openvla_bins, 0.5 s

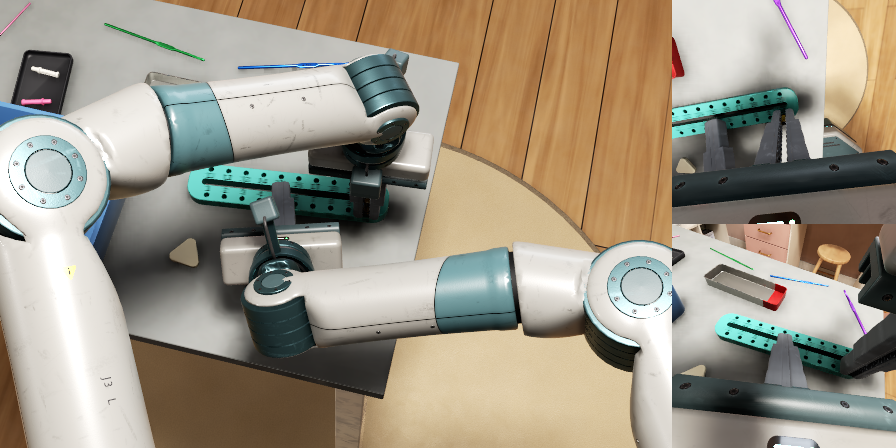R -66 -35 1214, -5 -48 88, 100 -6 3, 0. L 38 -22 1207, 0 38 92, 99 14 -6, 7. Camera 1135, 0 -39 -92

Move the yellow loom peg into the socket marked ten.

128 128 128 128 128 128 1 128 127 129 128 128 128 0
